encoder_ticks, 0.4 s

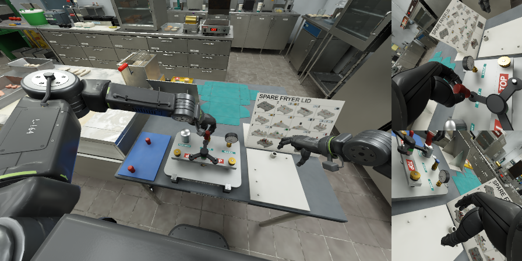R joints 96 85 -106 123 82 -44 5, 442 -292 1001, 0 0 -100, 82 58 0, 70, tips 13 -2 105, 20 80 106, 5 81 105, -8 33 56, -18 33 50. L joints 98 37 -107 116 62 -48 49, 487 28 1008, 0 0 -100, -74 67 0, 18, tips 11 -25 104, 20 -55 105, 4 -56 105, -8 -36 47, -18 -35 43. Torso joints 768. Base. Camera 130 12 1435, 64 12 -76, 18 -98 0
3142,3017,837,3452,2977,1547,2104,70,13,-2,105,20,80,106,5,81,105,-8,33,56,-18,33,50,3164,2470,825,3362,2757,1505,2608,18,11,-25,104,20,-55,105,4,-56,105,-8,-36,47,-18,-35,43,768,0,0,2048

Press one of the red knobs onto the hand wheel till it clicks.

3142,3017,837,3452,2976,1547,2104,70,13,-1,105,20,80,106,5,81,105,-9,33,56,-18,33,50,3162,2475,824,3368,2752,1505,2610,3,14,-50,93,18,-41,100,4,-43,99,-8,-36,47,-18,-34,44,768,0,0,2048
